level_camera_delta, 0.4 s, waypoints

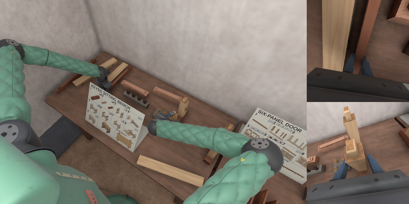R 104 1030 558, 47 66 59, 78 1 -62, 56. L -361 1172 875, 0 100 0, 83 0 -55, 20. Base. Camera 1193, -1 83 55, 100 1 0

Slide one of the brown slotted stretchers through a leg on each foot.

R487477483499500499500 L498472500500501500480 B500500500
